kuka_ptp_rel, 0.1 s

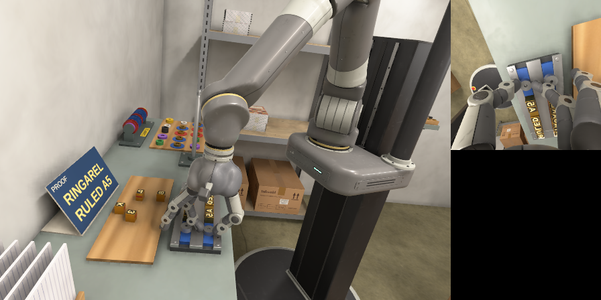R joints -39 27 -23 117 5 46 31, 507 154 43, 0 0 -100, 79 -61 0, 19, tips 0 -22 174, 30 95 176, 0 21 177, -30 94 176. Torso joints 684. Base. Camera 726 636 463, -40 -83 -39, -91 38 13

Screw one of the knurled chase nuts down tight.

PTP_REL {A1 1.04, A2 -0.58, A3 1.10, A4 0.02, A5 -0.98, A6 0.23, A7 -3.81}
GRIP(20.8)
